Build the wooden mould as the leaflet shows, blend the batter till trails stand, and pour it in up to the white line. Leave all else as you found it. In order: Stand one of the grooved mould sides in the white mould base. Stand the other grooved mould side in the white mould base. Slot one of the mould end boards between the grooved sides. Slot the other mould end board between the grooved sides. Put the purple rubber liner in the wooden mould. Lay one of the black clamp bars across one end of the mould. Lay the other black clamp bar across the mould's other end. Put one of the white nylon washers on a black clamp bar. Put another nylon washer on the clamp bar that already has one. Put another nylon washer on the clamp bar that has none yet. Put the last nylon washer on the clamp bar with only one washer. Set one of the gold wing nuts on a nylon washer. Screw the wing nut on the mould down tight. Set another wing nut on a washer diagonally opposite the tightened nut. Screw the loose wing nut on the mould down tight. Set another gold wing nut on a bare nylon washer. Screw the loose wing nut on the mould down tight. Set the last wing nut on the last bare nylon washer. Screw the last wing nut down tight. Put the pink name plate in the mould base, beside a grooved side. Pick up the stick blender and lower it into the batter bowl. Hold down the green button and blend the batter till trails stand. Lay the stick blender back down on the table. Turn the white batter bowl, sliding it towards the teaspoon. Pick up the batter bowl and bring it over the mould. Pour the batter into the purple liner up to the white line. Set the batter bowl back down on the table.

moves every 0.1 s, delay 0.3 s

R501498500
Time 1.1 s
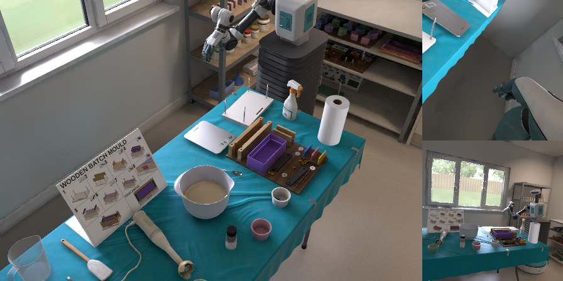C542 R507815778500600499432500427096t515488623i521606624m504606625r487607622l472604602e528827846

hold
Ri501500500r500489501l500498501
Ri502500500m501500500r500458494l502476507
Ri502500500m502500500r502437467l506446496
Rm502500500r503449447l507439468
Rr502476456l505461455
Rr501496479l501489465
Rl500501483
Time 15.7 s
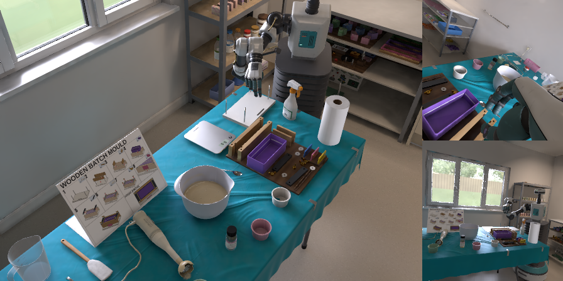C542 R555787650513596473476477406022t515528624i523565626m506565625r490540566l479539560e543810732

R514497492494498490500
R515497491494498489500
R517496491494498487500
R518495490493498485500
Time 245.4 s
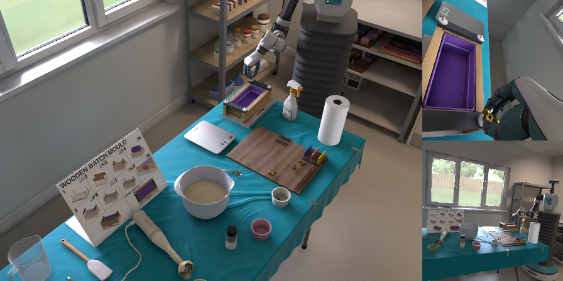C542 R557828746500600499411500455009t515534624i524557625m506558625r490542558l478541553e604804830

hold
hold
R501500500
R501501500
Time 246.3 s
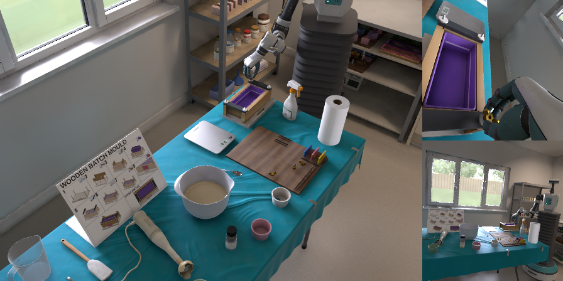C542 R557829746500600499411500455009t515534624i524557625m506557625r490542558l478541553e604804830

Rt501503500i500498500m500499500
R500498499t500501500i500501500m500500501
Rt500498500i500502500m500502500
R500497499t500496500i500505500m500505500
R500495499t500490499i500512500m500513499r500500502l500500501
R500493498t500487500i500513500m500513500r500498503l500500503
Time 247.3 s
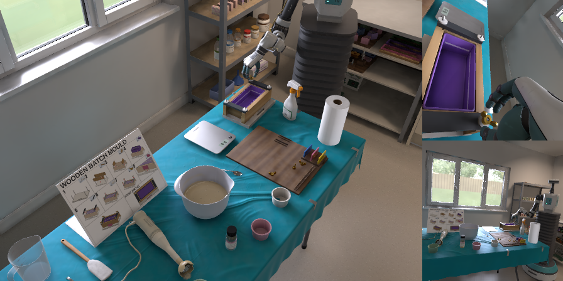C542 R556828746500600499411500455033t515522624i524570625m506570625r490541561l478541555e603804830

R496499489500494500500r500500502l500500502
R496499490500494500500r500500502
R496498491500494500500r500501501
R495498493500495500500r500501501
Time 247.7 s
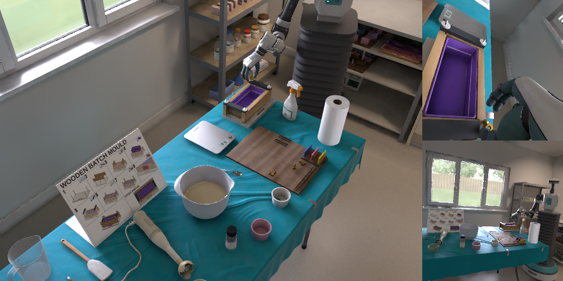C542 R555828742500600500412500452036t515521624i524572625m506572625r490539564l479539558e603804826

R493498495500495501500
R492499496500495501500t501504500
R492499498500494500500
R492499501500494500500t500506500
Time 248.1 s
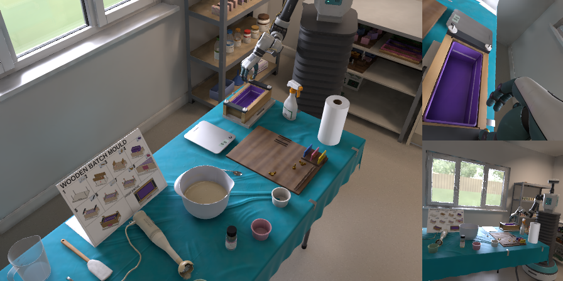C542 R553828739500600500416500446039t514518625i524572625m506572625r490540566l478539560e600803825

R492499504500494500500
R494499505500495500500t498505499
R496498507500495500500t497504499
R498499508500494500500
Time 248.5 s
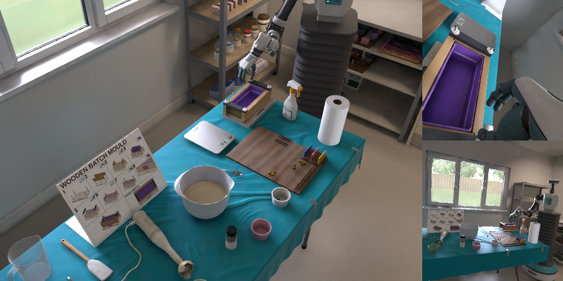C542 R550828738500600500421500439037t517520625i524572625m506572625r490540566l478539560e595801826

R499499510500494500500t496500500
R501499510500494500500t496499500
R505499509500495500500t496497500
R507499508500495500500t496496500
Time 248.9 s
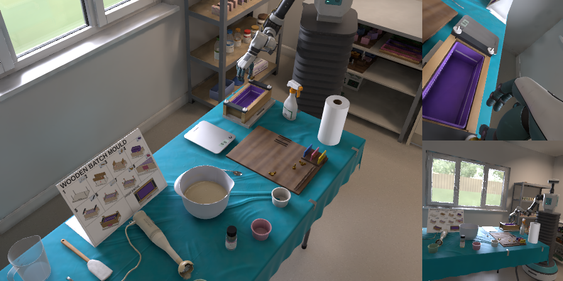C542 R548828741500600500425500434031t517525624i524572625m506572625r490540566l478539560e590799831

R509500507500494500500t497494500
R509500506500494500500t498493501
R511500504500494500500t500493501
R512499501500495500500t501493501
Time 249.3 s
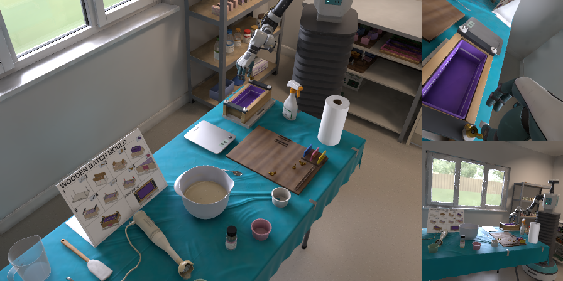C542 R549828744500600500430500429031t514526623i524572625m506572625r490540566l478539560e587797837

R512499498500495500500
R512498496500495500500t503495501
R510498494500494500500t504497501
R509498492500494500500
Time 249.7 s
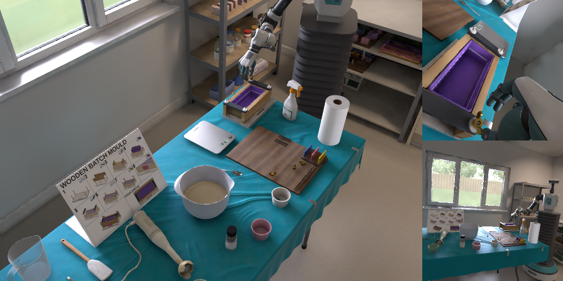C542 R553828745500600500436500423036t512521624i524572625m506572625r490540566l478539560e587796840

R507499491500495500500t505500500
R506499490500495500500
R504499489500495500500t505502500
R502498489499495500500t504503500
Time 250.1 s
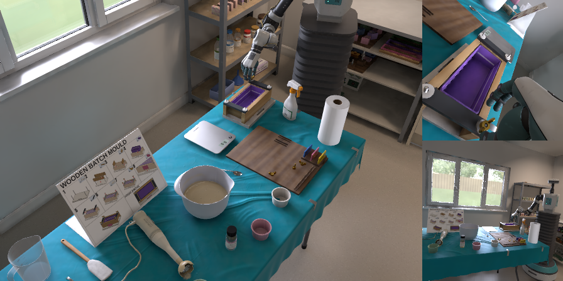C542 R556828743500600500442500419039t513518625i524572625m506572625r490540566l478539560e589798839

R500499489499495500500t503505500
R497499490500494500500t502506499
R495499491500494500500t502507499
R494498494500495500500t501507499
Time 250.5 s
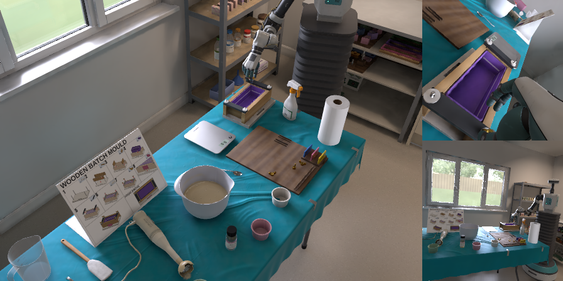C542 R557828739500600500447500415040t516516625i524572625m506572625r490540566l478539560e591799836

R493498496500495501500
R492498497500495501500t498506499
R492499499500494500500
R492499502500494500500t496504500
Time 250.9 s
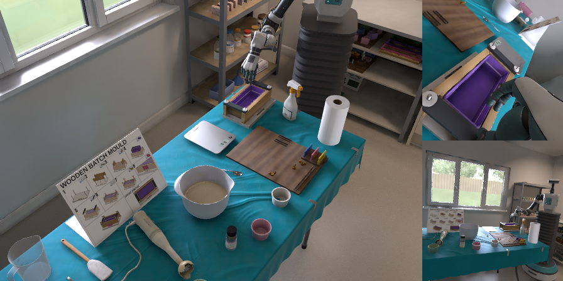C542 R555828737500600500454500411037t518520624i524572625m506572625r490540566l478539560e588798833

R494499505500494500500
R495500507500495500500t495500500
R497499508500495500500t495498500
R499500509500494500500t496497500
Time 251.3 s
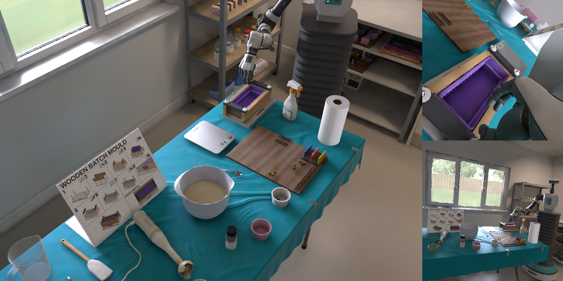C542 R552828736500600500461500408032t518525624i524572625m506572625r490540566l478539560e583795834

R501500510500494500500t497495500
R503500510500495500500t497494501
R506499509500495500500t498493501
R508499508500494500500t499493501
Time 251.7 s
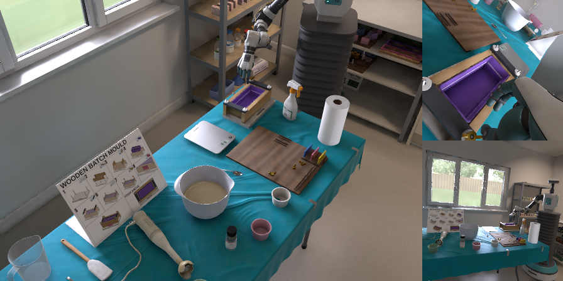C542 R550828739500600500468499405030t515527624i524572625m506572625r490540566l478539560e578791839

R509499507500494500500t501493501
R510499505500495500500
R512499503500495500500t502495500
R512499501500495500500t503497500
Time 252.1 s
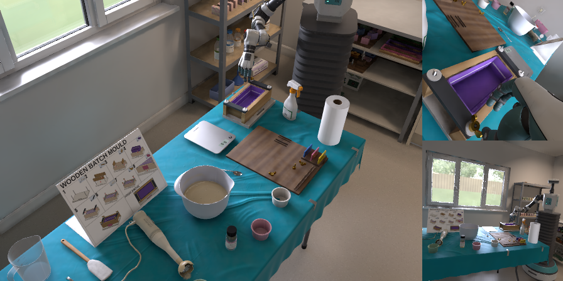C542 R552828742500600500475500403034t512523624i524572625m506572625r490540566l478539560e574787844

R512499498500494500500t504498500
R512498496500494500500
R511498494500494500500t504500500
R509499492500495500500t505501500
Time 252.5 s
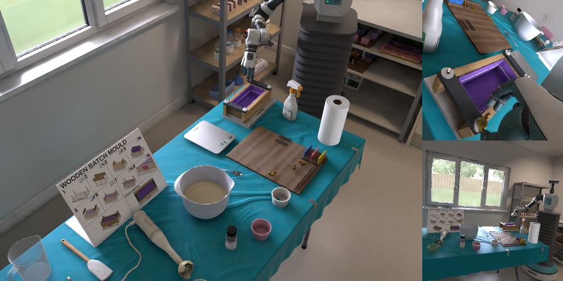C542 R556828744500600500482500402038t512519624i524572625m506572625r490540566l478539560e574786846

R507499491500495500500t505502500
R506499490500495500500t504504500
R504499490500495500500t503505500
R501499489500495500500t502506500
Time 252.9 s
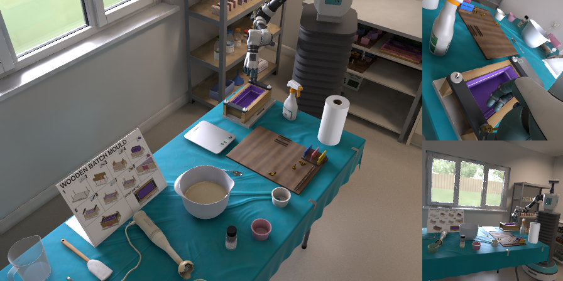C542 R559828742500600500490500401040t514517624i524572625m506572625r490540566l478539560e576788844

R498499490500495500500t502506500
R497498491500495500500t500507500
R495499493500494500500
R494498494500495500500t498506499
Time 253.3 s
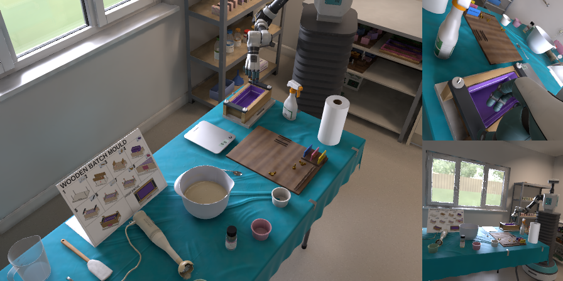C542 R560828738500600500497500400039t518518625i524572625m506572625r490540566l478539560e578791840

R495499497500497500500t497504499
Rt496503499
Rt495501499
hold
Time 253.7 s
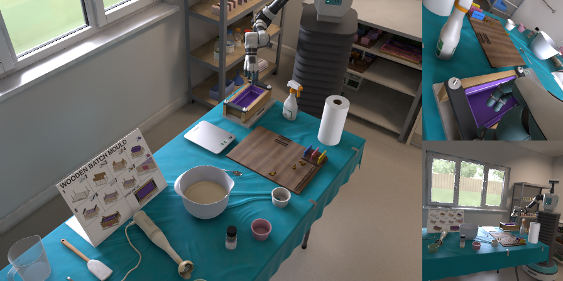C542 R558828735500600500504500400034t519523625i524572625m506572625r490540566l478539560e577790836

Rt496499500
Rt496498500
Rt496497500
R500498500500499500500t497496500
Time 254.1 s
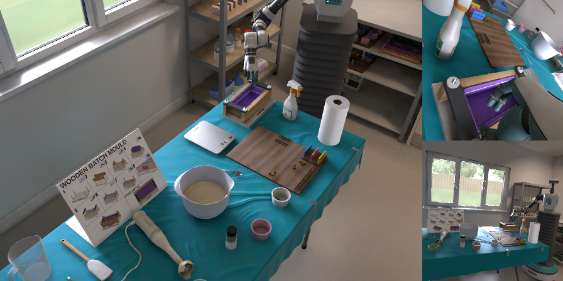C542 R558828735500600500504500400032t516525624i524572625m506572625r490540566l478539560e576790836

R497498500500497500500
R494498500500495500500t497495501
R493499502500494500500
R493499504500494500500t498496501
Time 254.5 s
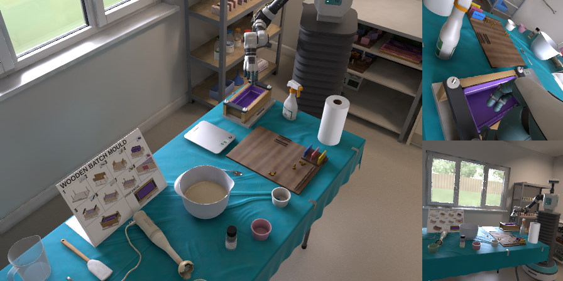C542 R558828735500600500504500400033t515524624i524572625m506572625r490540566l478539560e576790836

R494500506500494500500
R496500508500494500500t498497500
R498500510500494500500
R500499510500495500500t499497500
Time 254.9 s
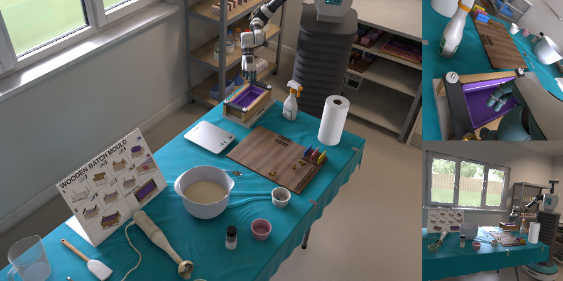C542 R555828736500600500512499401035t514522625i524572625m506572625r490540566l478539560e572787836

R503499510500494500500
R505499510500494500500t501497500
R507499509500494500500t502497500
R508499508500495500500
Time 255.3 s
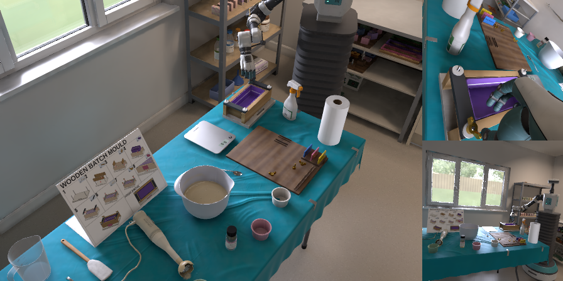C542 R554828739500600500519500402035t513522624i524572625m506572625r490540566l478539560e568782840

R510499506500495500500t503497500
R511499505500495500500
R512498502500495500500t504498501
R512498500500494500500
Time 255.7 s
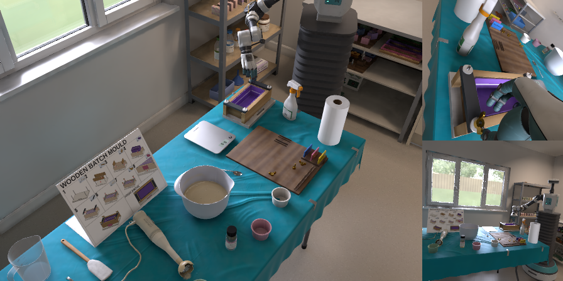C542 R555828742500600499526499403036t512521624i524572625m506572625r490540566l478539560e566778843

R512499498500494500500t505500501
R512499496500495500500t505502500
R510499494500495500500t505504500
R508498492500495500500
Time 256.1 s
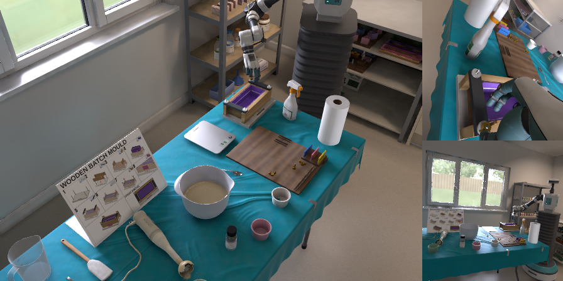C542 R560828744500600500534500406040t513517625i524572625m506572625r490540566l478539560e566778844

R506499491500495500500t502506499
R504499490500495500500t501507499
R502499490500495500500t500507499
R500498490500494500500t499507499
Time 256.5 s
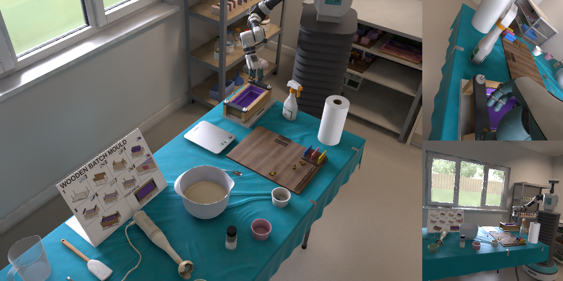C542 R563829742500600500541500409040t517517625i524572625m506572625r490540566l478539560e568782841

R497498491500494500500t498506499
R495499492500494500500
R494499495500495500500t496503499
R493498497500495501500t496502500
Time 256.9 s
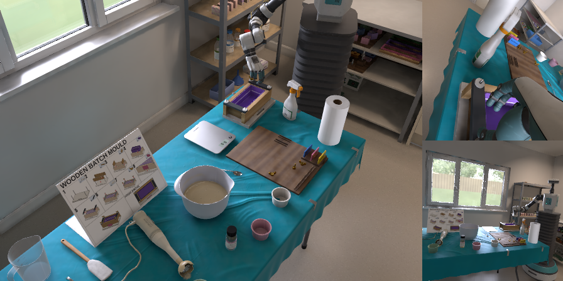C542 R563829738500600500547500412035t519522624i524572625m506572625r490540566l478539560e571785835

R492498499500495501500t495500500
R492499501500494500500t496498500
R492500503500494500500t496496501
R493499505500494500500t497495501
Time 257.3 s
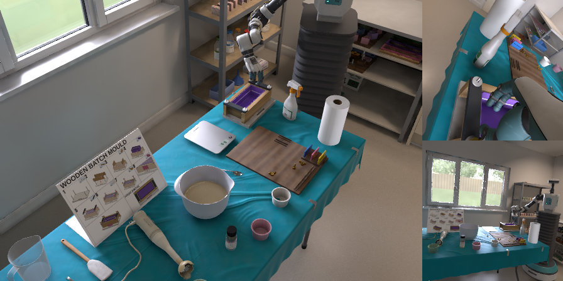C542 R561828736500600499553500415030t517526624i524572625m506572625r490540566l478539560e571786831

R495499507500495500500t497494501
R497499509500495500500t498494501
R499499510500495500500t500493501
R501499511500494500500
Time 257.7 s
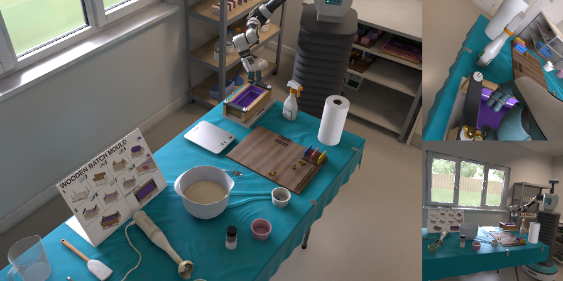C542 R558829737500600499559500419031t514526624i524572625m506572625r490540566l478539560e569784830

R502499511501494500500t502494500
R505499510501494500500
R507499509500495500500t503496500
R509499508500495500500t504498500
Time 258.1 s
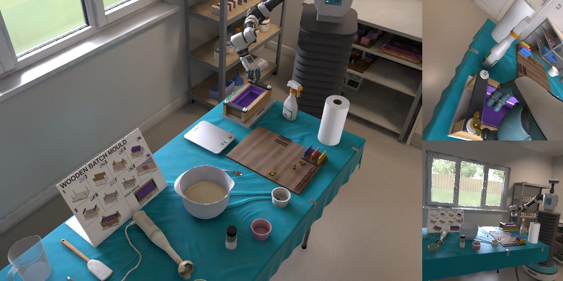C542 R557829741500600499566500425035t512522625i524572625m506572625r490540566l478539560e566781832

R510498507500495500500
R511498505500495500500t505500500
R511498503500495500500
R512499500500495500500t505503500
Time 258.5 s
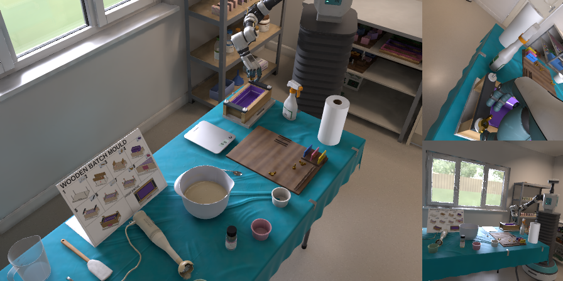C542 R559829744500600500571500429039t512518624i524572625m506572625r490540566l478539560e565779835

R512499498500494500500
R511499496500494500500t503505500
R509498494500495500500t502506500
R508498492500495500500t501507500
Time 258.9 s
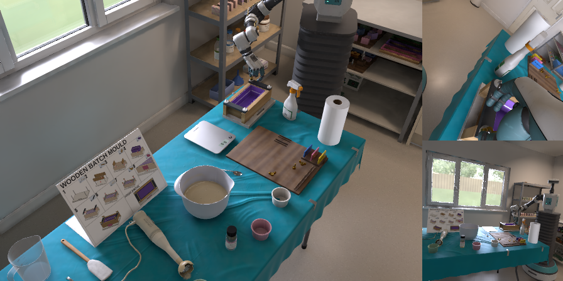C542 R563829745500600500576500435040t515517624i524572625m506572625r490540566l478539560e566780835

R505498491500495500500t500507500
R503499491500494500500t499507500
R501499490500494500500
R498499491500495500500t497505499
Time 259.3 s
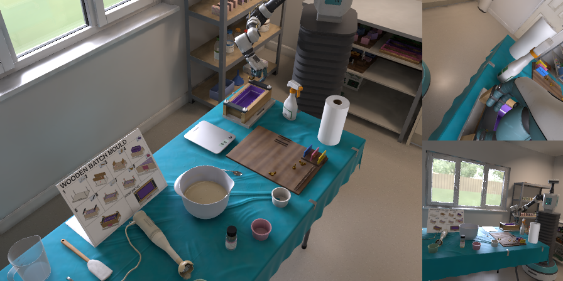C542 R566829743500600500580500441038t518519625i524572625m506572625r490540566l478539560e569784831

R496498491500495500500t496503499
R494498493500495500500t495501499
R493499495500494500500t495499500
R494499498500495500500t495497500
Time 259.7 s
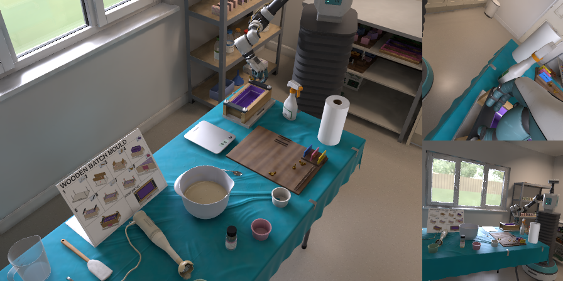C542 R566829740500600500585500447032t519525625i524572625m506572625r490540566l478539560e571786824

R497499498t495495500
R500497500500499501500t498502501i500491500m500491500
R500494500t500501501i500489500m500489500
R499490502t501502501i500493500m500495500
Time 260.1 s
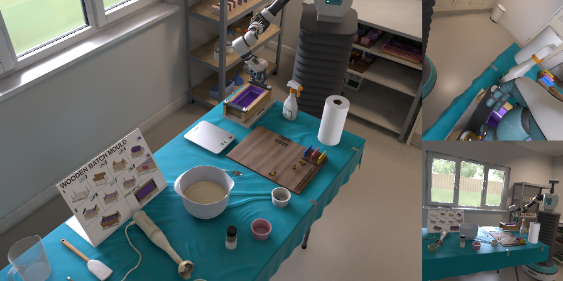C542 R564829738501600500588499453029t516528624i524572625m506572625r490540566l478539560e572786819

R497488506t501504500i500495500m500496500
R493490512t501501500i500499500m500499500
R490494517t501509497i499495499m500494498r500500499l500500499
R488497519t500503499i500498499m500498499r500500499
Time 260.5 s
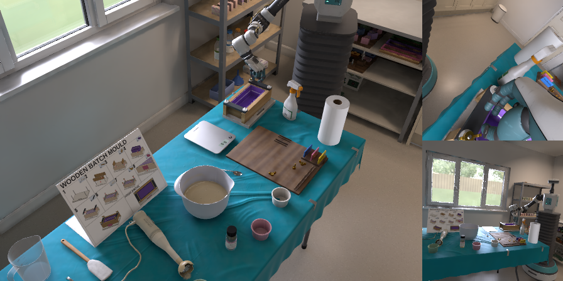C542 R563827738500600500588500453019t514529624i524563625m506563625r490540566l478539560e571786819

R489498516t501510497i499495498m500496498r500500498l501500498
R493498511t501514496i499493498m500494498r500500497l501500497
R498498505t502514495m500493497r500500497
Rt499492503i501505502m500504502r500500502l500500502
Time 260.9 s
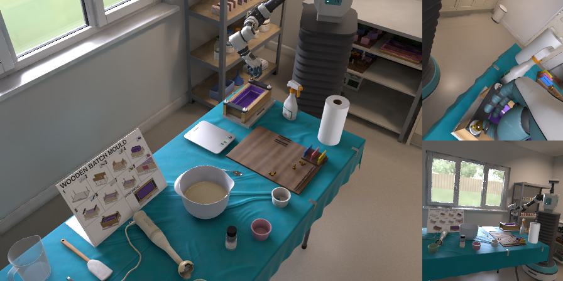C542 R559825745500600500588500453009t515535623i524559624m506559624r490540565l478539559e566781826

R501498500r500500502l500500502
Rr500500502
Rr500500501l500500501
hold
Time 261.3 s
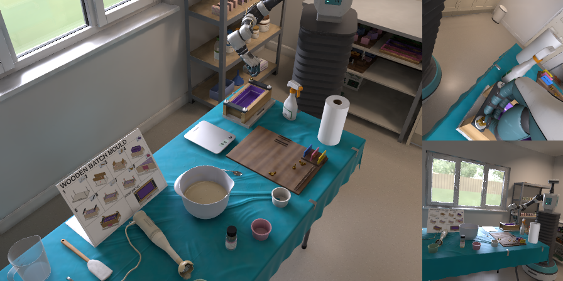C542 R557825747500600500588500453002t516540622i523557624m506557624r490540564l479539558e564778829

R501499500
R501500500
R501502500500499500500
R501506501500498500500
R501509501500497500500
